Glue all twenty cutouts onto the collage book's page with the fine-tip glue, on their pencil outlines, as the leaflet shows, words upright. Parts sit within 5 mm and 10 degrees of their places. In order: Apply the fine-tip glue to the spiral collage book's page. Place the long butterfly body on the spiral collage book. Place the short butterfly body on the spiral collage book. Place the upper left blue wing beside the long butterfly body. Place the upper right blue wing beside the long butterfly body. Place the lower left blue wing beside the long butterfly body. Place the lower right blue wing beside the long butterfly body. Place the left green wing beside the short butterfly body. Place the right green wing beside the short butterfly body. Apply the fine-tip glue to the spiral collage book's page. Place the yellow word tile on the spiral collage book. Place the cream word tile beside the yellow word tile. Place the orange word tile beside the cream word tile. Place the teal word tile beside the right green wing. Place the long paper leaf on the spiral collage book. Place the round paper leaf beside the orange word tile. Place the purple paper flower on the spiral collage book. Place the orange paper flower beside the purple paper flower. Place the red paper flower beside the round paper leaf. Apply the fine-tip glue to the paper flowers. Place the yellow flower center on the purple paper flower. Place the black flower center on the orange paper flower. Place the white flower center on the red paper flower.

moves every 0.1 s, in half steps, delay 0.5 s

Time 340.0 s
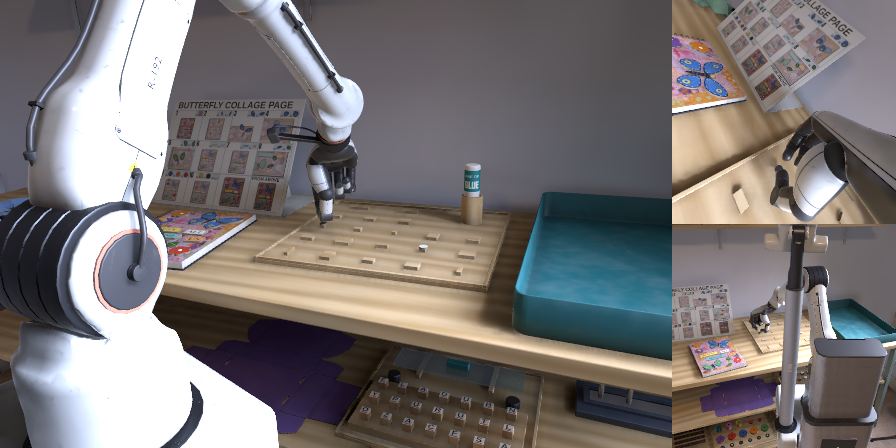C518 R492585508500600499488501599007t524547655i525587657m509562605r486557594l470555585e463467396

Rt500505500i500494500
hold
hold
Rt500503500i501494500
Rt500498499i500499499
Rt501501499i501497498m500500498r500500498l500501498
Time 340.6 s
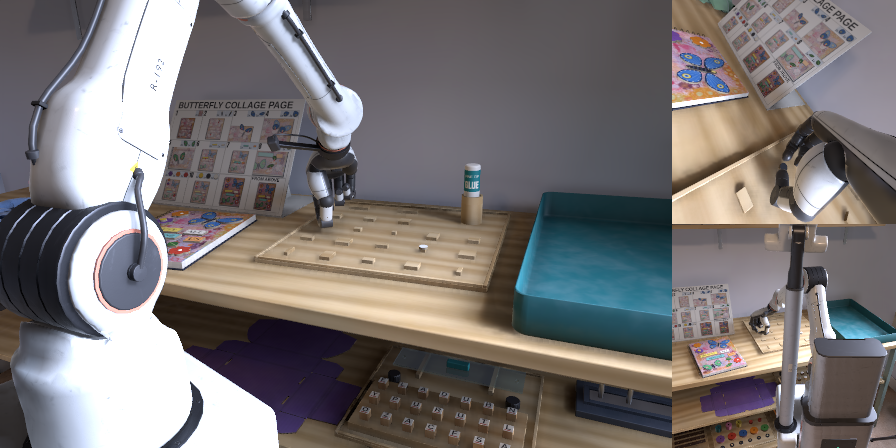C518 R492587508500600499488501599006t524547655i525587657m509562605r486557594l470555585e464467397

Rt501501498m500500496r500500496l501500496
Rt500503499i500497499m500500495r500500496
Rm500500495r500500496l501501496
Rm500500495r500501496l500501497
hold
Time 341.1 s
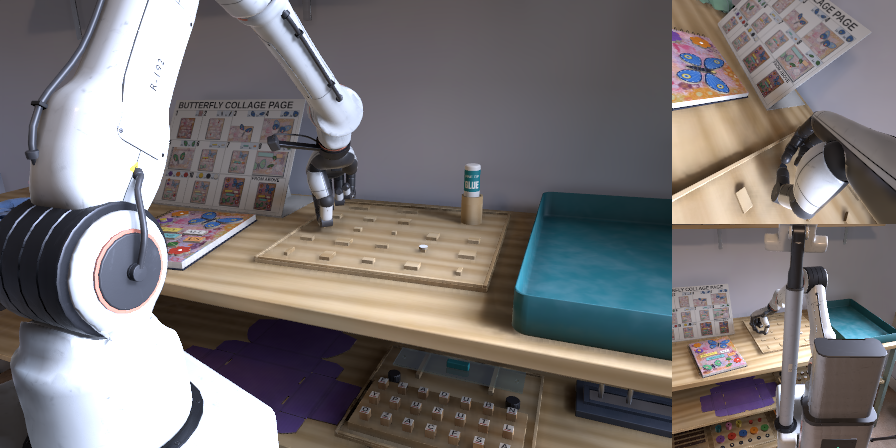C518 R492587508500600499488501599000t524550655i526581657m509562605r486557594l470555584e464467397

R499490497m500501497r500501497l500501498
R499478497
R488468501r500501499
R468464508
R443466517500498500500m500499501
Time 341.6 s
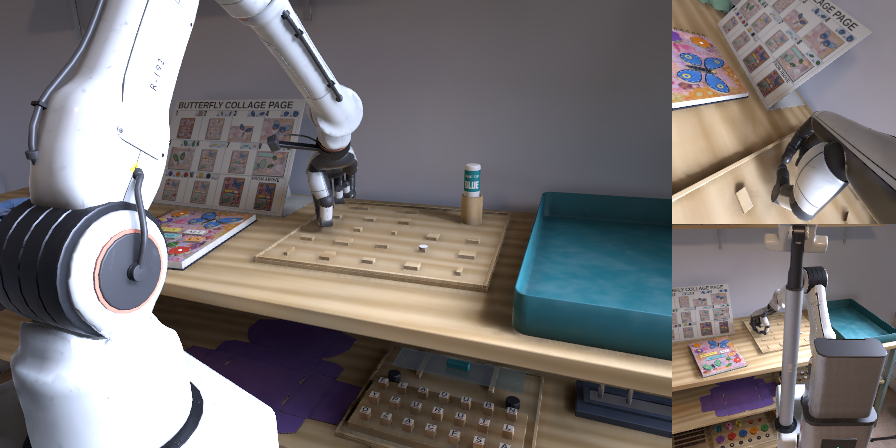C518 R492587508500600499488501599000t524550655i526581657m509562598r486557587l470557579e464467397

R421470526t501502499l501500501
R408480528500496500500
R402484531
R402486531502496501500
R400490530502496501500
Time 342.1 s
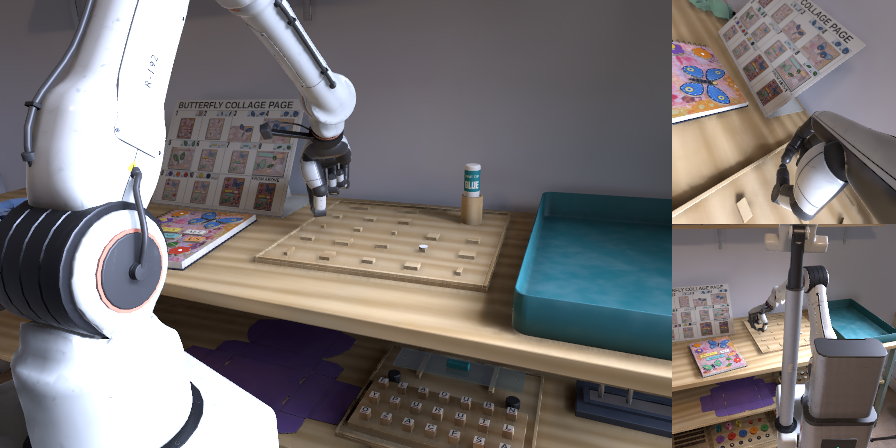C518 R487581509500600500488500599000t524550655i526581657m509563596r486558585l469557577e462466395

R403494530502496501500t500503499
R402494531
R399496532502496501500m500501499l500500499
R400498530
R400502530502496501500
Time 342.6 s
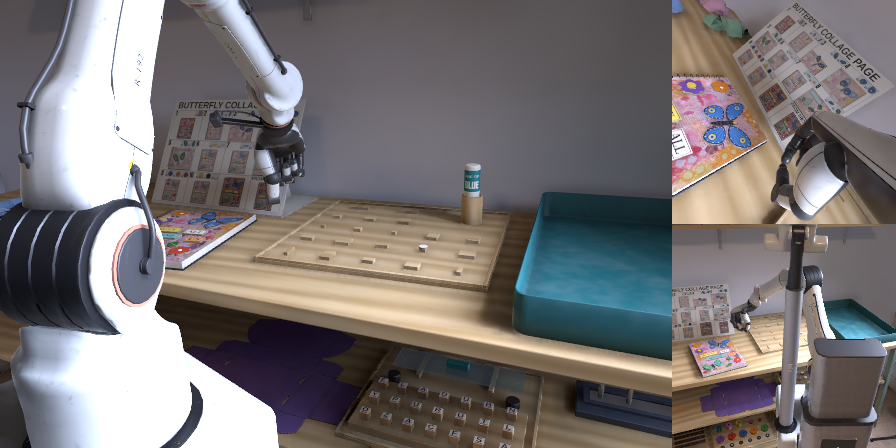C518 R462577518501600499485501599000t525550655i526580657m509562597r486559586l470557578e453465396

R403504530
R404506531502498501500
R402510531504496502500
R416516525
R436520518501498503500
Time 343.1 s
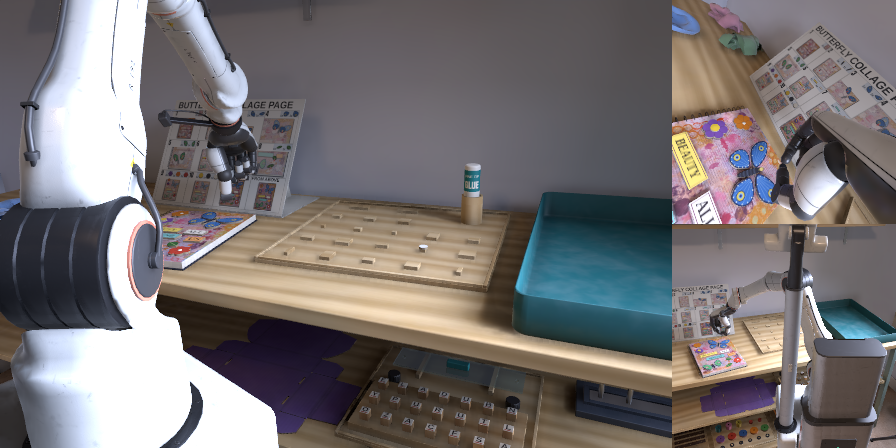C518 R434576527501600499482501598000t524550655i526580657m509563596r486559585l469558577e445467401

R463520510
R485518503
R496510500
R501502498
hold
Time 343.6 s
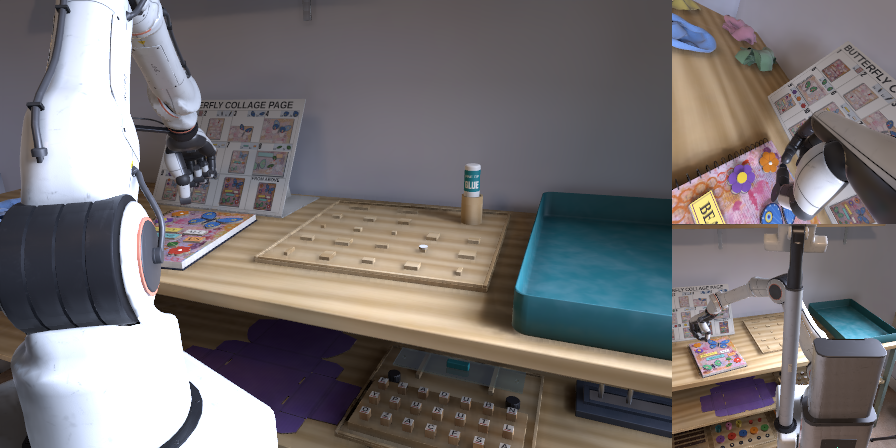C518 R410580536501600500479501598000t524550655i526580657m509563596r486559585l469557577e436473410

hold
hold
R501500498
R501504498
R499508497m500499501l501500501
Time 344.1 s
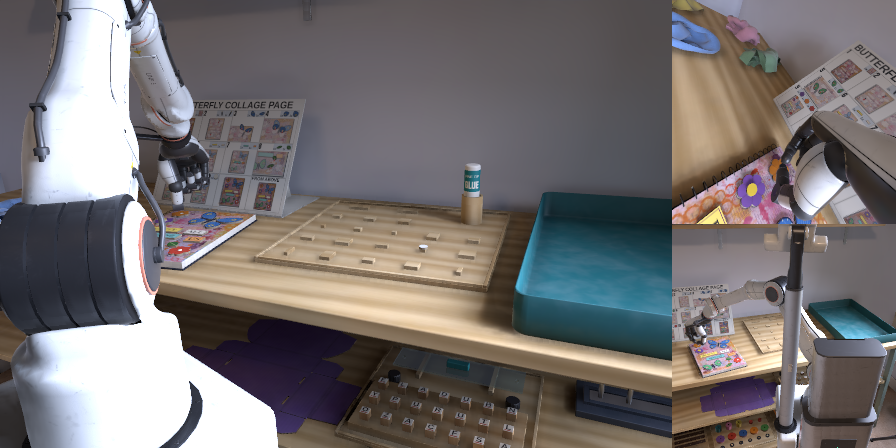C518 R406584537500600500479500598000t524550655i526580657m509563596r486559585l469557577e434476413

R499508497
R499506497
R501504498
R501504498
R501504498
R501498498
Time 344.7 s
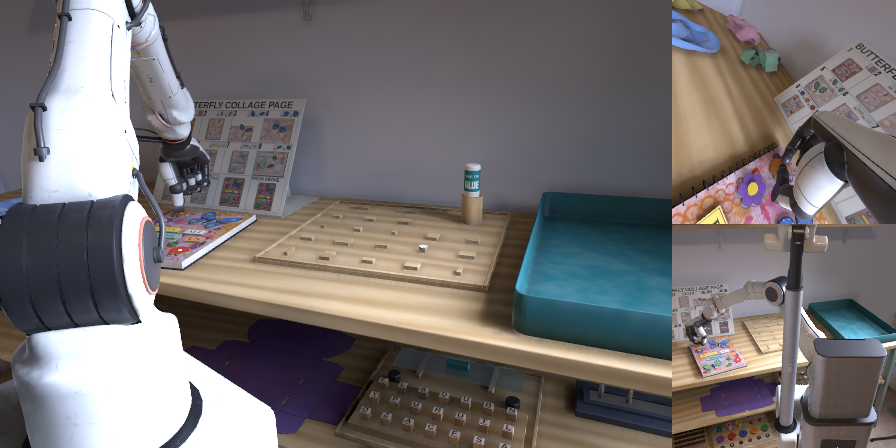C518 R406585537500600500479500598000t524550655i526580657m509563596r486559585l469557577e434476413

hold
hold
hold
hold
hold
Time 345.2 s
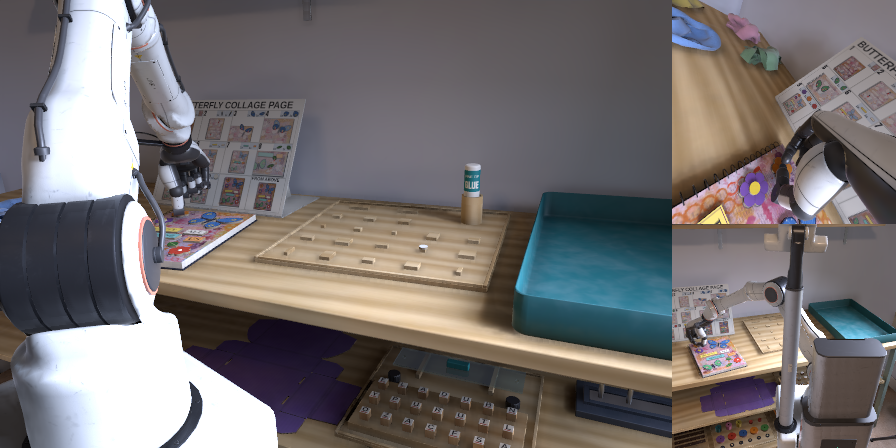C518 R406586537500600500479500598000t524550655i526580657m509562596r486559586l470558578e434477413

Rt500501499i500499499
Rt500499500i500499500
Ri500501500
Rt500498500i500502500
Rt500498500i500503500
Rt500499500
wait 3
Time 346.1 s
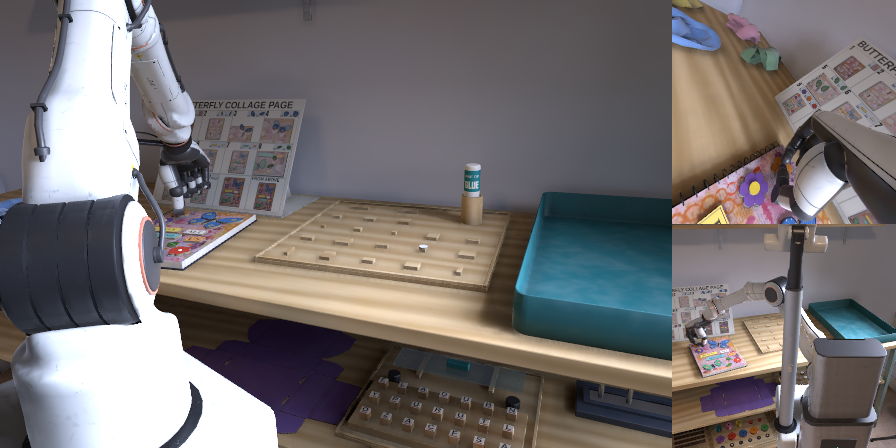C518 R406586537500600500479500598002t524548655i526581656m509562596r486559586l470558578e434477413

hold
R506482494502498501500
R517466489t500498500i499502500
R545462474i499504500m500500503r500500503l500499502
R574472460500498500500t500499500m500499505l500498504
R589478452500496500500m500500507r499501504
R593482450498496499500m500499504r499500503l501499504
R598486448m499500503r500500503
R598490448498496499500m499501502l501500502
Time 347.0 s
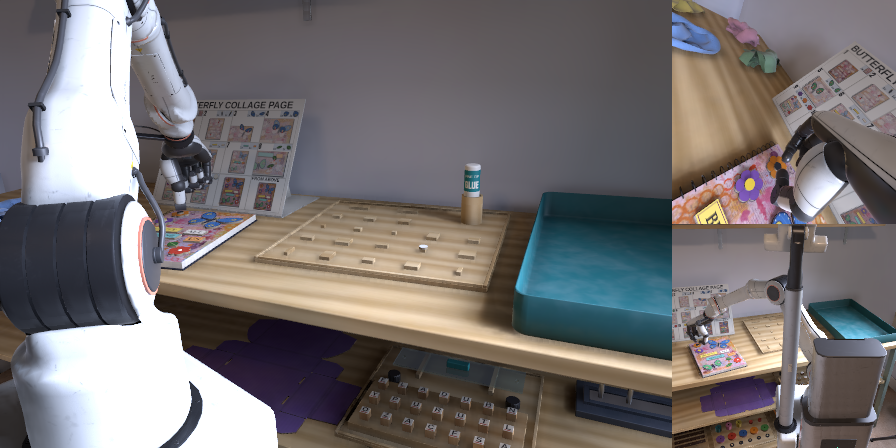C518 R409582536500600501478499598005t524547655i525584656m509562597r486559586l470557578e435475411

R601492447r500499502
R598492448497496501500l500500501
R598494448
R598496448498496499500m500500501r500499501
R599496446
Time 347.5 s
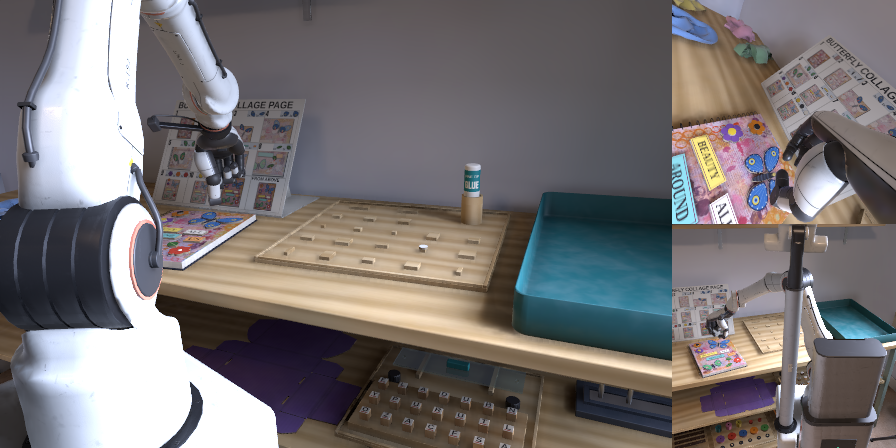C518 R433577523500600502475498597006t524546655i525587657m509561604r486559591l470555583e444466400

R598496448496496498500
R598496448496496498500
R599498446
R599498446498498499500
R595498449498496499500
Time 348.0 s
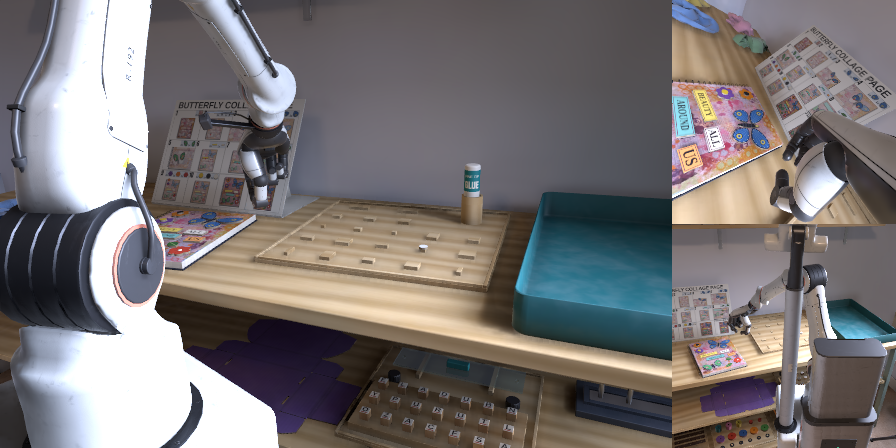C518 R460575509500600502472498596007t524546655i525588657m509561605r486557593l470555584e452462390

R601498447498496499500
R598500448496496500500
R598500448496496500500
R598500448498496499500
R596502447
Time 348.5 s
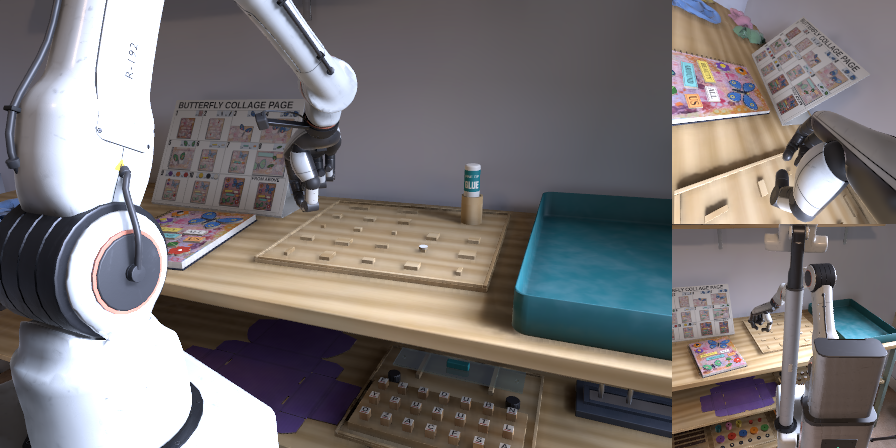C518 R486575495500600502469498595007t524546655i525588657m509561605r486557594l470555585e458461385

R595502449498498499500
R595504449496496498500
R593504450496496498500
R574504458
R558506468498498499500
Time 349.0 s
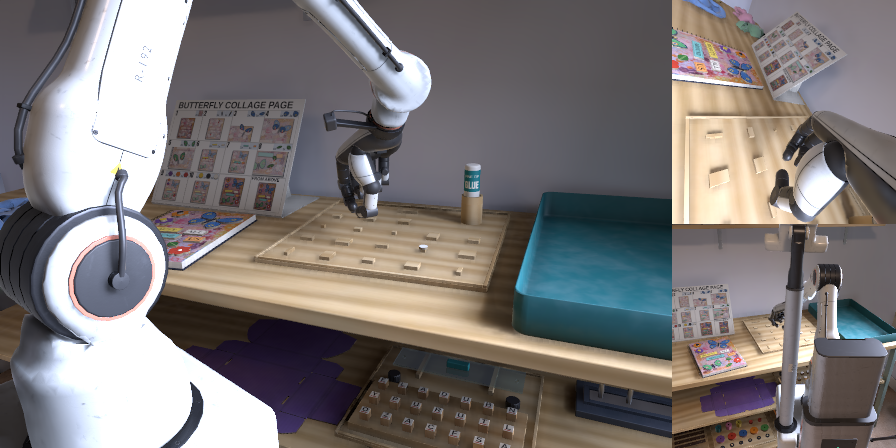C518 R513575481499600502465498594007t524546655i525588657m509561605r486557594l470555585e468462383

R538506480
R519504490
R507502495
hold
hold
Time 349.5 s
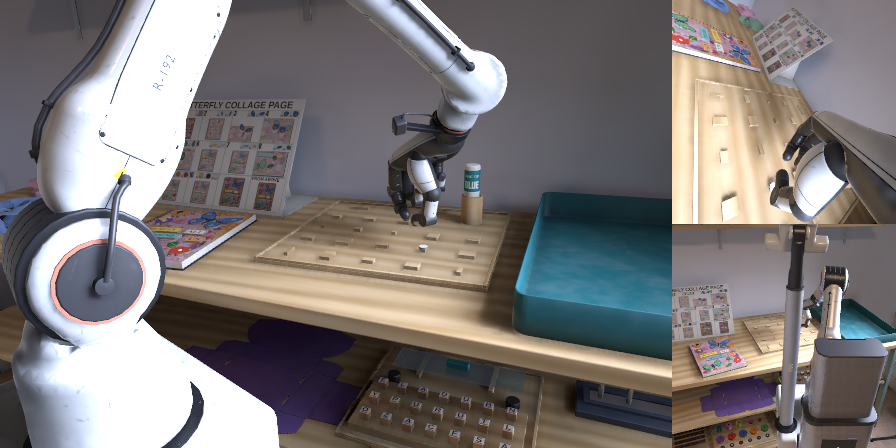C518 R536576469500600501463499593007t524546655i525588657m509561605r486557594l470555585e479466383

hold
hold
R498498499
hold
R498498499
hold
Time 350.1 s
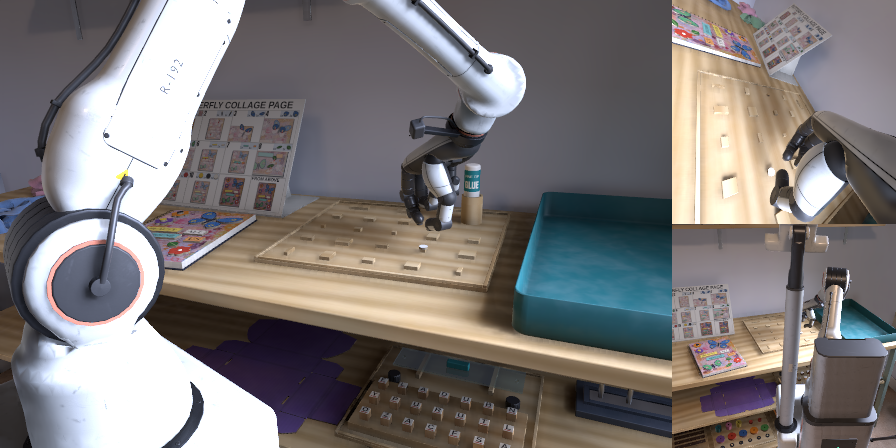C518 R541577467500600501462499593007t524546655i525588657m509561605r486557594l470555585e482468383

hold
R495514497
R491528495
R493538496
R496538498
R498528499500500500500
R498516499
R499506497
hold
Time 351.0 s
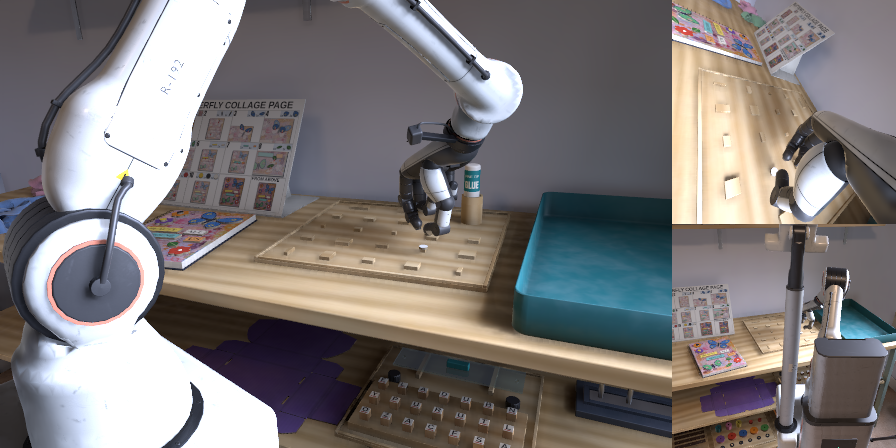C518 R540580467500600500462500593007t524546655i525588657m509561605r486557594l470555585e483469383

hold
Rt500503500i500497500
Rt500505500i500495500
hold
Rt500503500i501495500
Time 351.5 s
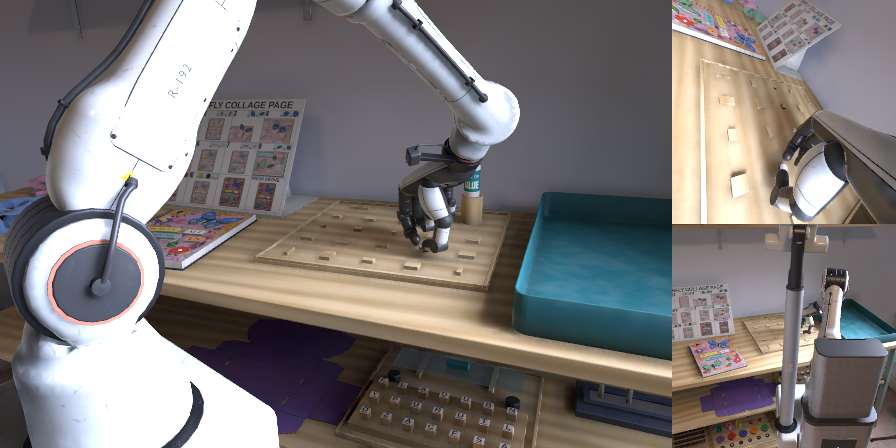C518 R539587467500600500463500593007t524546655i525588657m509561605r486557594l470555585e485470385

Rt500503500i501494500
hold
Rt500499499i500498499
Rt500501498i500497498m500500497r500500498l501501498
Rm500500495r500500496l501500496
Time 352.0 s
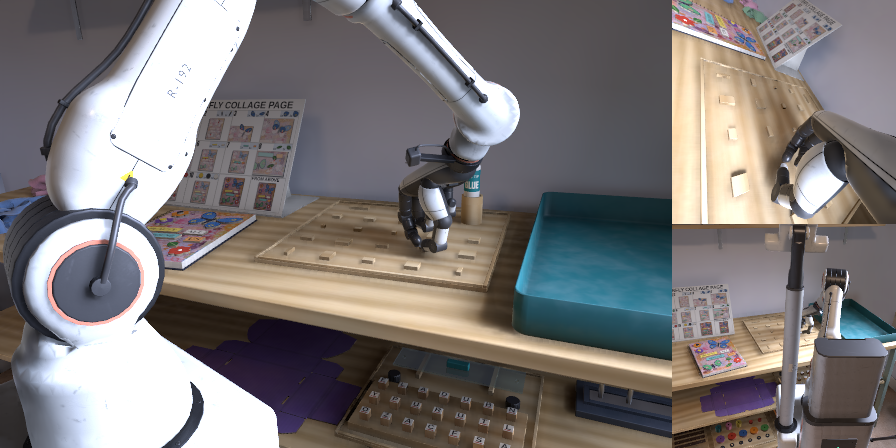C518 R539587467500600500463500593000t524551655i525584657m509561605r486557594l470555585e485470385

Rt501504498i501497498r500500496
Rt501504499m500500495r500500496l500500496
Rm500500496r500501496
Ri500497499l500501497
R498496499t500503499m500501498r500502498
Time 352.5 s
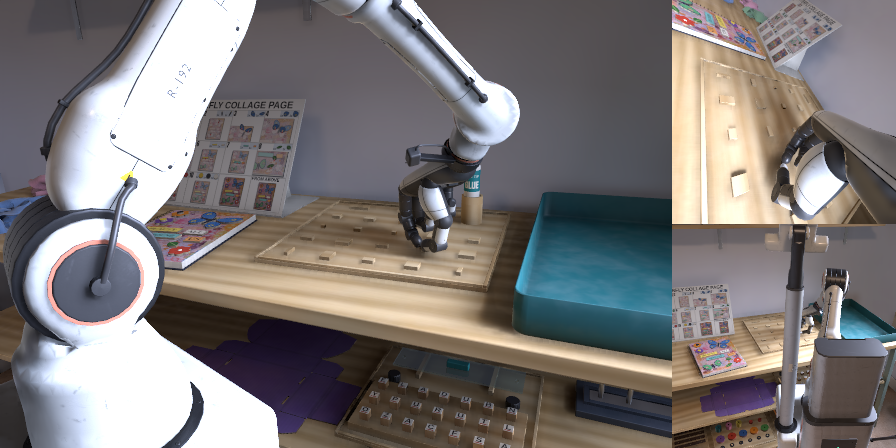C518 R539587467500600500463500593000t524550655i526581657m509561604r486557592l470556583e485470385

R498484499
R496472500
R475466500
R449468502
R424472502500498500500
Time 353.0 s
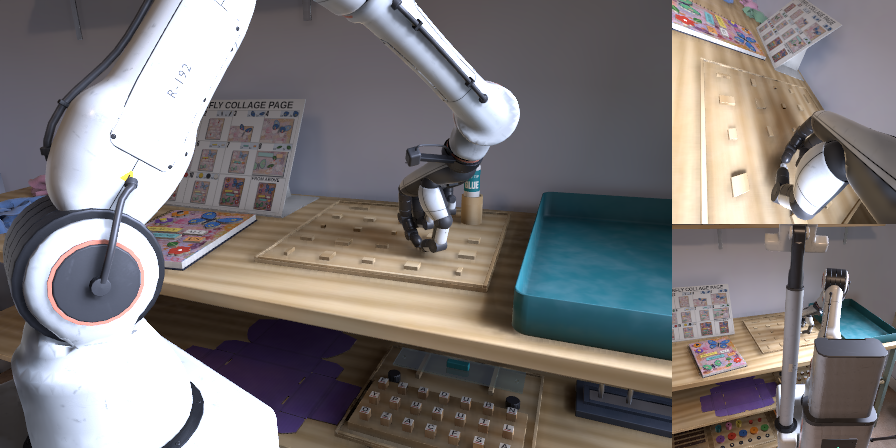C518 R539587467500600500463500593000t524550655i526581657m509562597r486558586l469556578e485470385

R408478503
R400484505500496500500
R398488504
R394490503499498502500
R394490503499498502500t501504498
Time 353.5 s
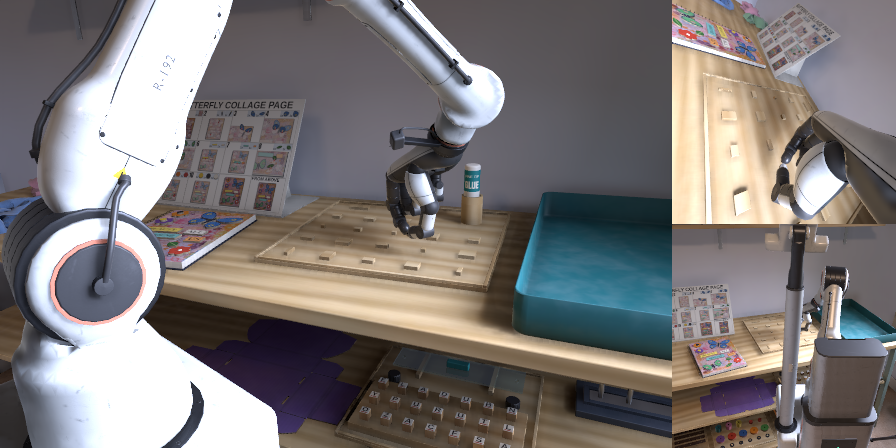C518 R532580467500600500462500593000t524550655i526581657m509562596r486559586l470557578e479466382

R396492503l501501500
R395494505501496503500r500500499
R393496504
R396496503
R393498504502496501500
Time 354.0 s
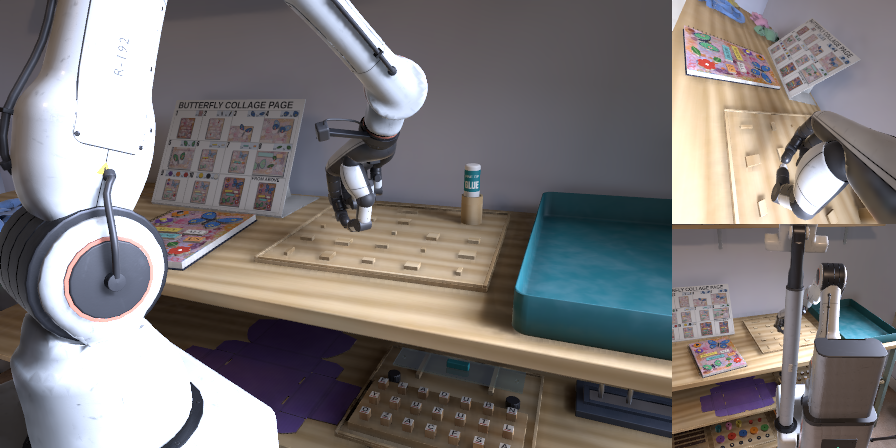C518 R504577469501600500460500592000t524550655i526581657m509562596r486559586l470557578e463459376

R393500504
R398500504501498503500
R398502504501498503500
R393504504501496503500
R396506503
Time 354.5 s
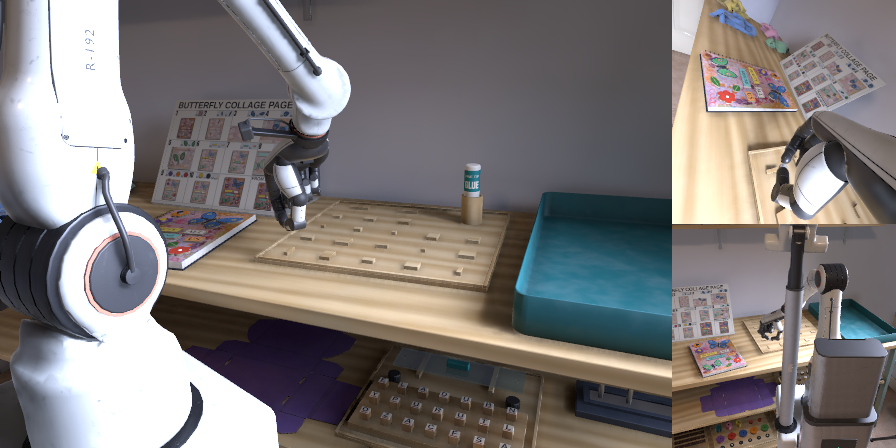C518 R475576470501600500458501591000t524551655i526581657m509562596r486559585l470557577e451455367

R400508505
R402512505501498503500
R419518502
R443520501504498502500
R470516500
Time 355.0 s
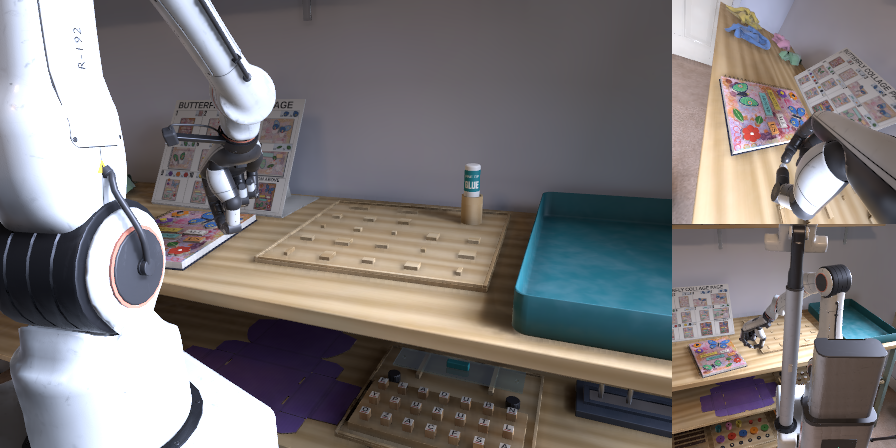C518 R446577472501600499456501590000t524551655i526581657m509562596r486559585l470557577e445455362

R491512500501498503500
R500508500
hold
hold
hold
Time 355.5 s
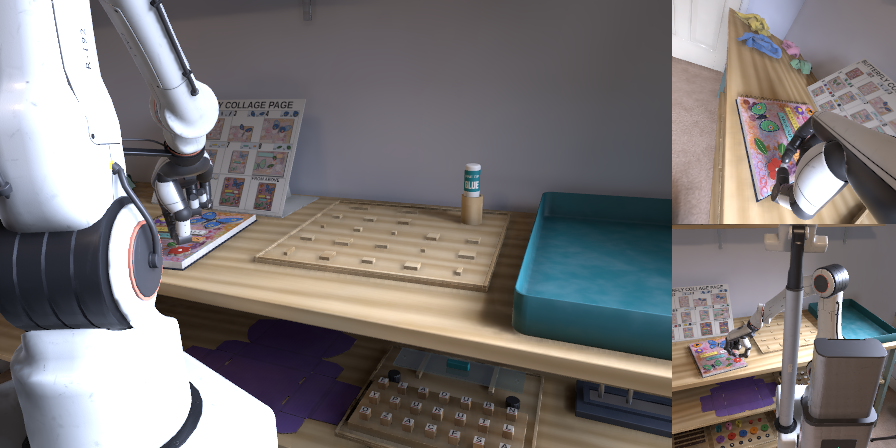C518 R424582473502600500454501589000t525551655i526581657m509563596r486559585l470557577e444455363

R501498498
hold
hold
hold
R504498497
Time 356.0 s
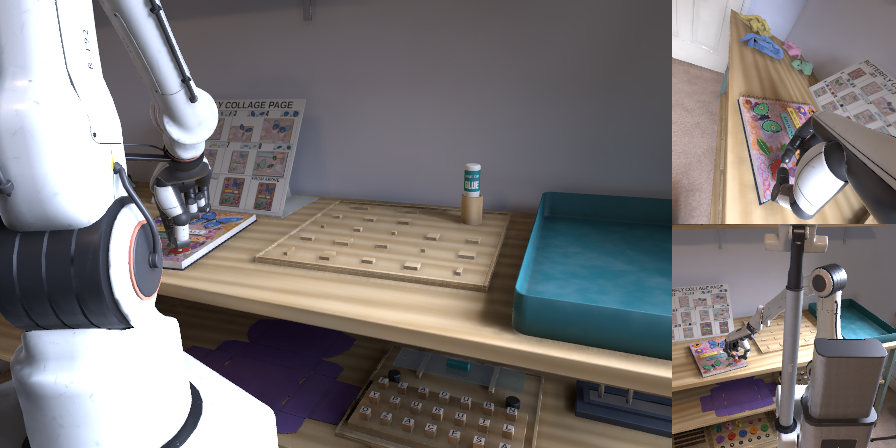C518 R424583473500600500454501589000t525551655i526581657m509563596r486559585l470557577e444455365

hold
R501498498
Rt500503499m500500501r499500501
R501502498
R504506497
R504508497502500501500
R503508499
R501508498
R501506498
R501498498
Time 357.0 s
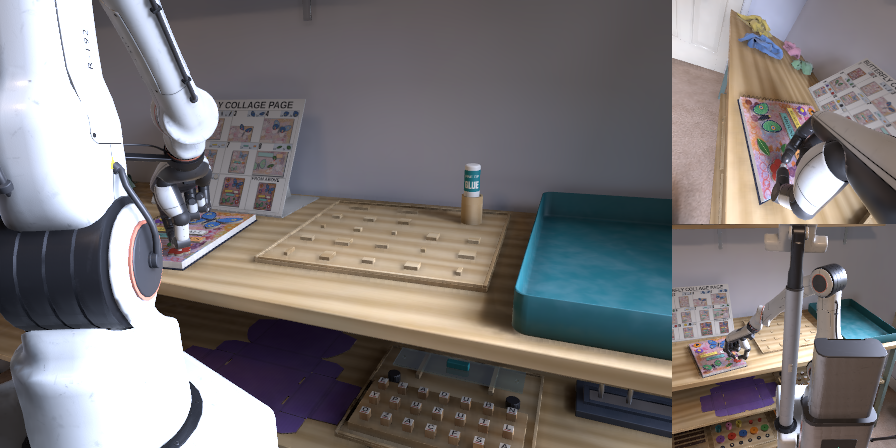C518 R424584473500600500454500589000t524551655i526581657m509562597r486559586l470558578e444455365

hold
hold
hold
hold
hold
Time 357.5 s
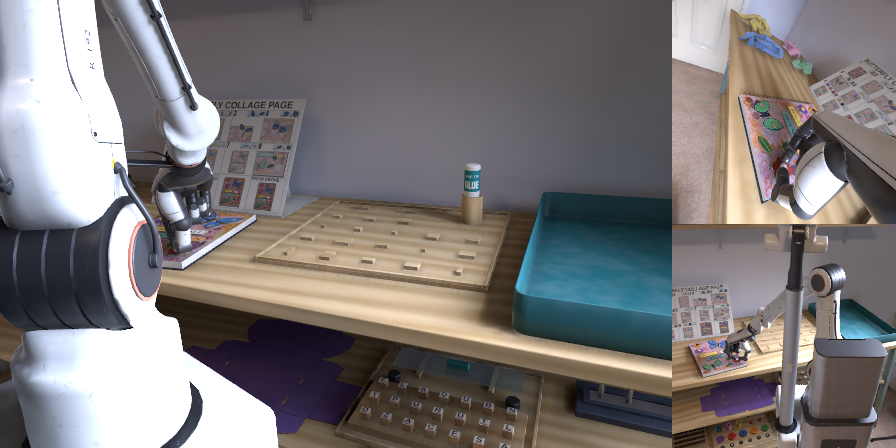C518 R424586473500600500454500589000t524550655i526581657m509562597r486559586l470558578e444455366

hold
Rt500501499i500499499
Rt500499500i500501500l500500499
Rl500500499
Rt500498500i500502500l501500500
Ri499503500m500500502r500500502l501499502
hold
Rm500499504r500500503l500499502
Rm500499505r500499504l500500502
Rm500500503r500500503l500500502
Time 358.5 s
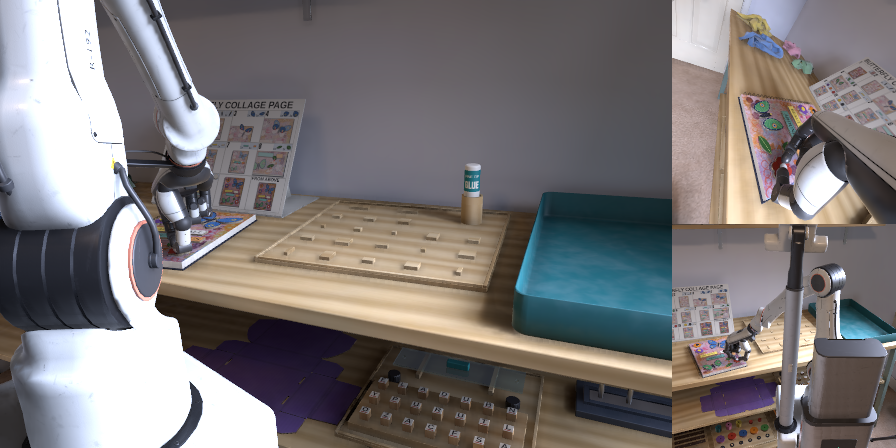C518 R424586473500600500454500589001t524550655i526582657m509562597r486559586l469558577e444455366

Rt500501500m500500503r500500503l501500502
Rr500500502l501500502
Rr500499501
Rl500499501
R502486496
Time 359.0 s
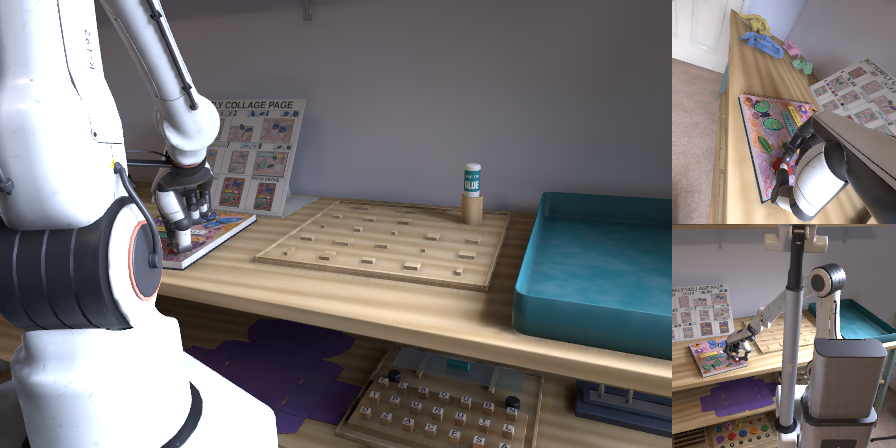C518 R424586473500600500454500589004t524548655i525585657m509561601r486558589l469556580e444455366

R502466496t500499500i500501500
R508436498t500493500i499506500m500501501r500500501l501500501
R516414495t500488500i499511499
R532404490t499484502i498515500m500500501l501500501
R549402485t496483510i497517510
R565414480t497485517i498513518l500500501
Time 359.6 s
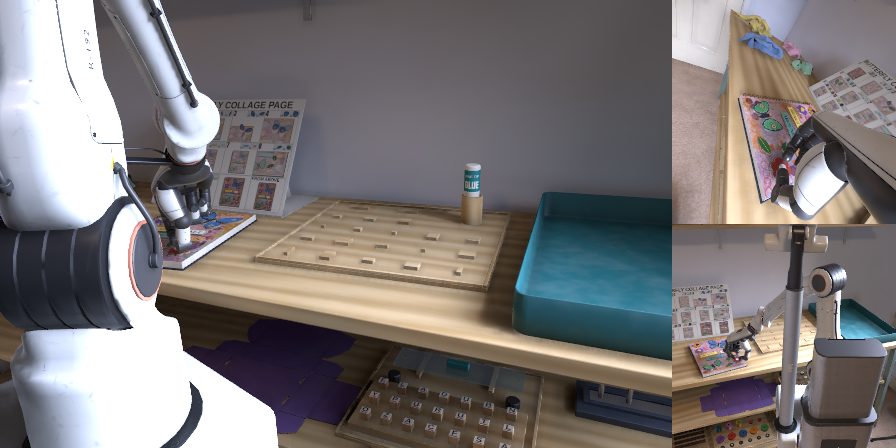C518 R424584473500600500454500589003t524549655i525585657m509561604r486557592l469555583e444455365

R580426477t499488517m500500501
R591442474i500502508
R601452472t500495505i499503503
R602468471t500500501
R605478470t500498500
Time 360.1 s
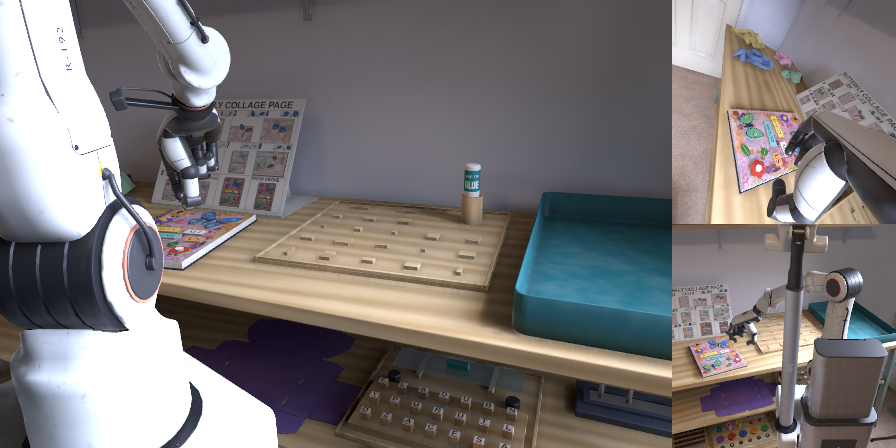C518 R433560471500600502454498589032t522530661i522605664m509562605r486557593l470555584e443454350

R594490473t500501499
R577500480495500497500
R550508486
R530508491496500498500
R513506493
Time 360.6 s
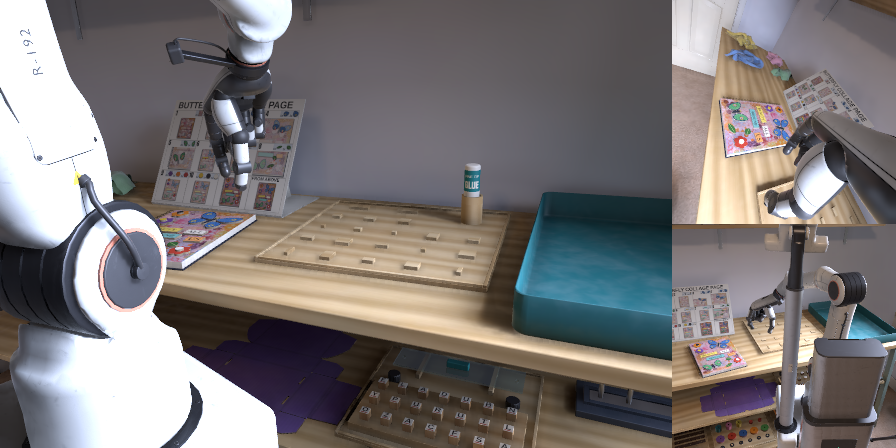C518 R458547463499600502454498589046t521520676i521612676m509562606r486557593l469555585e439455344

R504502497
hold
hold
hold
hold
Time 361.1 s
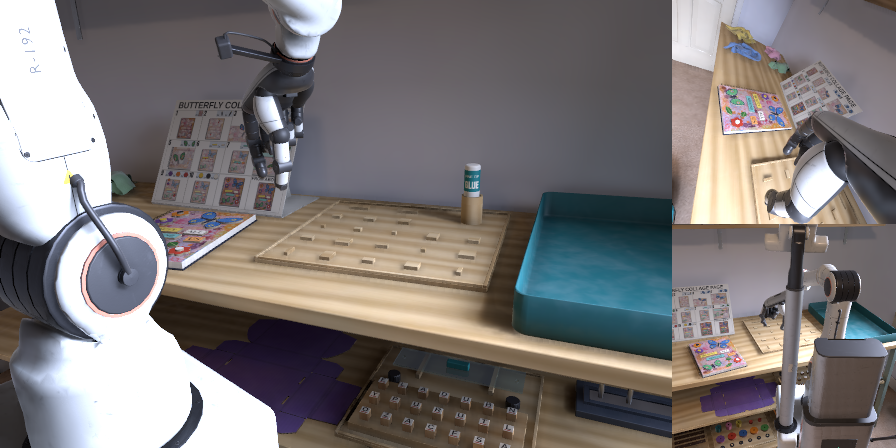C518 R473547459499600500454500589046t521520675i521612676m509562606r486557593l469555585e439455348

hold
hold
hold
hold
hold
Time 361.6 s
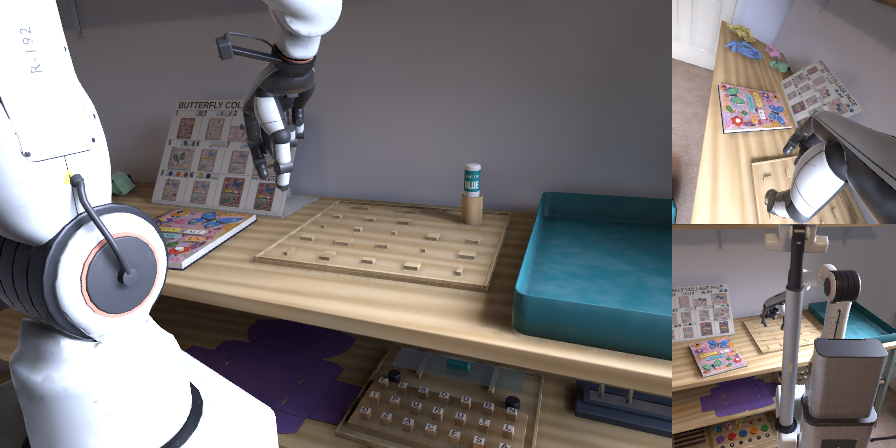C518 R473547459500600500454500589046t521520675i521612676m509562606r486557593l469555585e440455349

R501500498
hold
hold
hold
